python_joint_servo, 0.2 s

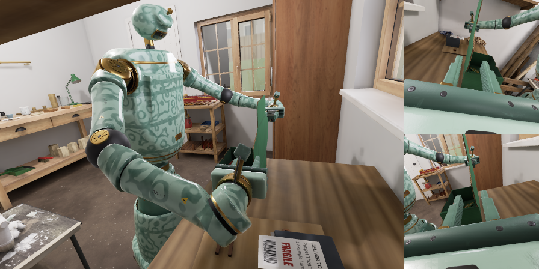R joints 51 48 -45 52 -65 113 39, 521 -302 197, 4 100 -1, 100 -4 0, 34. L joints 55 38 -53 58 -59 96 -131, 544 173 194, -4 -100 0, -100 4 1, 35. Torso joints 297. Base. Camera 603 -768 427, -38 88 -30, 93 36 -11
right.servo_j([0.883, 0.838, -0.782, 0.911, -1.140, 1.974, 0.673])
right.gripper.move(0.034)
left.servo_j([0.961, 0.667, -0.924, 1.018, -1.022, 1.682, -2.285])
left.gripper.move(0.035)
torso.move(0.297)
base.move(0.000, 0.000, 0.000)

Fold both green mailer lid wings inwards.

right.servo_j([0.880, 0.842, -0.781, 0.917, -1.141, 1.966, 0.679])
